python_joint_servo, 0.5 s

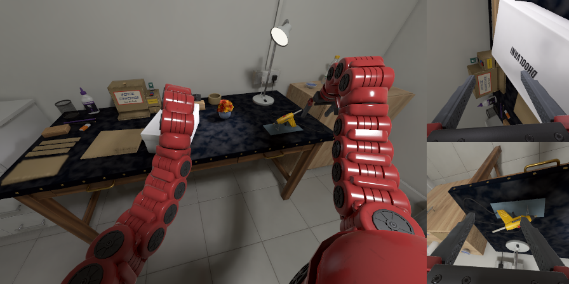R joints 68 35 -18 10 5 -37 -7, 638 -591 189, 39 -31 -87, 37 91 -16, 80. L joints 0 27 -19 16 -43 -31 110, 825 13 223, 86 13 -49, -48 -8 -87, 80. Torso joints 412. Camera 166 -22 538, 74 -17 -65, -23 -97 0
right.servo_j([1.185, 0.610, -0.321, 0.166, 0.085, -0.641, -0.118])
right.gripper.move(0.080)
left.servo_j([-0.006, 0.468, -0.334, 0.285, -0.750, -0.535, 1.917])
left.gripper.move(0.080)
torso.move(0.412)

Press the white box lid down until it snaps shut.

right.servo_j([1.185, 0.610, -0.322, 0.166, 0.084, -0.640, -0.117])
left.servo_j([-0.010, 0.469, -0.376, 0.308, -0.844, -0.571, 1.873])
